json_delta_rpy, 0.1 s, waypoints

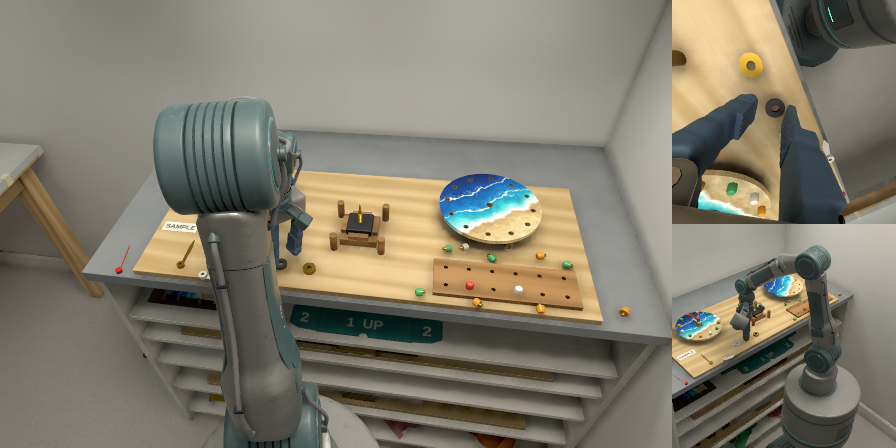R 396 125 56, -13 9 -99, -76 63 16, 34. Base. Camera -201 -171 789, 68 19 -71, 21 -98 -5

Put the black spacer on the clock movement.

{"arm": {"position": {"x": -2.4, "y": 3.6, "z": -9.5}, "rotation": {"roll": 0.1, "pitch": -0.3, "yaw": -0.9}}, "base": {"forward": 0.8, "left": -0.4, "turn_left": 0.0}}
